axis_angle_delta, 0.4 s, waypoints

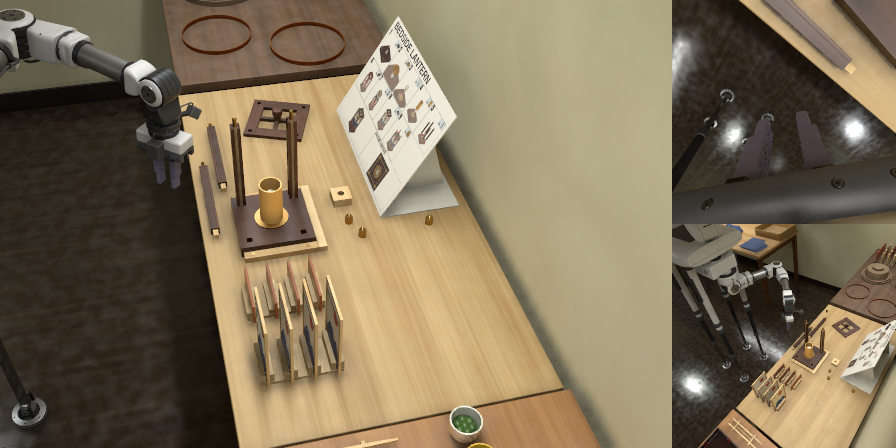R 618 95 131, -6 -9 -99, 77 -63 1, 27. Base. Camera 638 -1245 1275, 18 69 -70, 97 -24 2

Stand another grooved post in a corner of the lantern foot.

position: 3.7 0.7 -1.9; rotation: -0.65 0.35 0.68 32.5
base: 0.0 0.0 0.0
